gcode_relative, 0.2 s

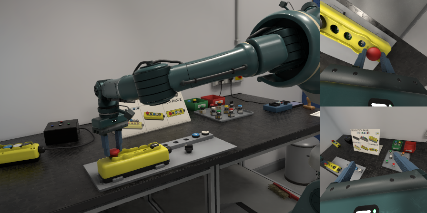R 428 -274 435, 82 35 -44, 39 -92 -1, 110. L 487 481 105, 0 0 -100, -16 99 0, 40. Base. Camera -307 857 459, 78 -58 -24, -60 -79 -7

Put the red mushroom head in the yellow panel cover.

T2 G91 G1 X0.5 Y-0.4 Z-0.1 A0.0 B0.0 C0.0 S54.7
